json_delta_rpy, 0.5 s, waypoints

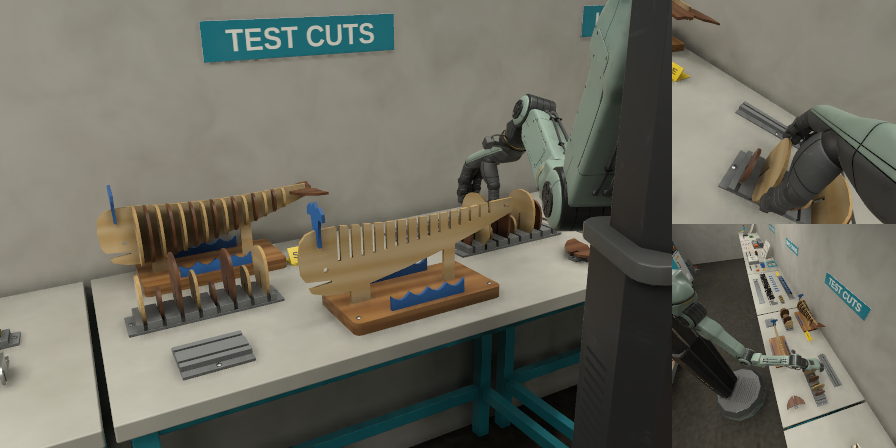R 750 36 911, 3 9 -100, 93 37 7, 98, tips 20 -1 149, 27 115 150, 5 117 150, -16 117 145. Base. Camera -574 341 1307, 95 2 -31, 1 -100 -5

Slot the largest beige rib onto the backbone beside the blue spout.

{"arm": {"position": {"x": -0.5, "y": -0.8, "z": -17.4}, "rotation": {"roll": 0.0, "pitch": -0.2, "yaw": -0.1}, "grip": 0.68, "thumb": {"thumb_x": 0.0, "thumb_y": 19.8, "thumb_z": 0.7}, "index": {"index_x": 0.1, "index_y": -11.7, "index_z": 1.0}, "middle": {"middle_x": 0.0, "middle_y": -8.9, "middle_z": 0.0}, "ring": {"ring_x": 0.0, "ring_y": -8.1, "ring_z": -0.2}}}
